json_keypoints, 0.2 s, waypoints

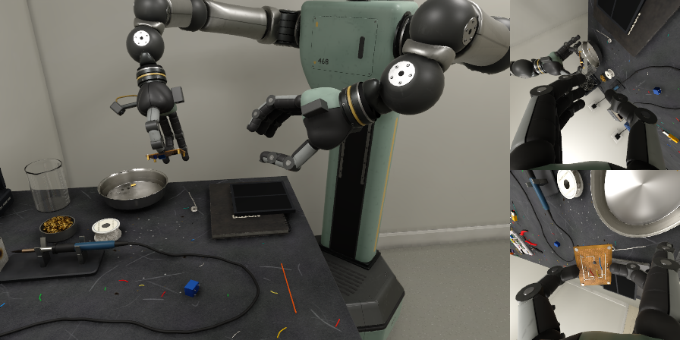R 744 -80 125, 26 45 -85, -71 -51 -49, 41, tips 0 -31 129, 23 92 138, 0 28 131, -23 87 141. L 729 164 207, 15 -86 -49, 45 50 -74, 30, tips 0 24 145, 23 -23 146, 0 -23 146, -23 -23 147. Camera 1200 501 433, -72 -55 -43, -61 79 0
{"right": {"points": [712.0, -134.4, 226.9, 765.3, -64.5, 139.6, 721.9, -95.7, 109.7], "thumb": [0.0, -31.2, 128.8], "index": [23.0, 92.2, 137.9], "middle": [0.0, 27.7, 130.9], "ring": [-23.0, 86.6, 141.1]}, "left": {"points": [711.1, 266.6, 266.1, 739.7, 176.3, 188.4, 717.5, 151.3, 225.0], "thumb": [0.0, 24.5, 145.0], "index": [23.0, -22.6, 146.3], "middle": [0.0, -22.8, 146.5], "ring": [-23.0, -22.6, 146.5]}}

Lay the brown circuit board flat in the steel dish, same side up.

{"right": {"points": [719.8, -141.0, 228.2, 762.1, -76.7, 133.3, 733.2, -105.6, 112.0], "thumb": [0.0, -27.5, 127.6], "index": [23.0, 92.4, 137.2], "middle": [0.0, 22.0, 129.1], "ring": [-23.0, 87.3, 140.5]}, "left": {"points": [716.3, 280.9, 270.4, 745.0, 191.0, 192.2, 722.7, 165.8, 228.9], "thumb": [0.0, 25.0, 144.8], "index": [23.0, -22.7, 146.2], "middle": [0.0, -22.9, 146.4], "ring": [-23.0, -22.5, 146.5]}}
